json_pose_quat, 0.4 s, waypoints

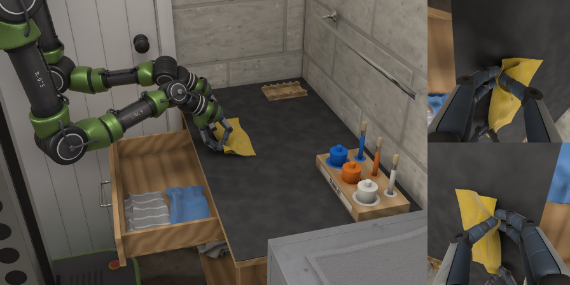R 550 -33 830, 28 0 -96, -96 -7 -28, 0, tips 0 -10 143, 12 2 145, -12 1 146. L 551 130 831, 28 0 -96, 96 10 28, 0, tips 0 7 146, 12 -6 147, -12 -6 146. Base. Camera 278 -1309 1649, 17 83 -53, 97 -22 -5
{"right": {"position": [0.550, -0.033, 0.830], "rotation": [0.095, -0.722, 0.677, -0.104], "gripper": 0.000, "thumb": [0.000, -0.010, 0.143], "index": [0.012, 0.002, 0.145], "middle": [-0.012, 0.001, 0.146]}, "left": {"position": [0.551, 0.130, 0.831], "rotation": [0.104, 0.663, 0.735, 0.094], "gripper": 0.000, "thumb": [0.000, 0.007, 0.146], "index": [0.012, -0.006, 0.147], "middle": [-0.012, -0.006, 0.146]}, "base": [0.000, 0.000, 0.000]}

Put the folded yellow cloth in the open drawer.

{"right": {"thumb": [0.000, 0.013, 0.130], "index": [0.012, -0.018, 0.134], "middle": [-0.012, -0.019, 0.134]}, "left": {"position": [0.541, 0.130, 0.830], "rotation": [0.055, 0.664, 0.744, 0.049], "gripper": 0.043, "thumb": [0.000, 0.031, 0.145], "index": [0.012, -0.029, 0.147], "middle": [-0.012, -0.030, 0.147]}}
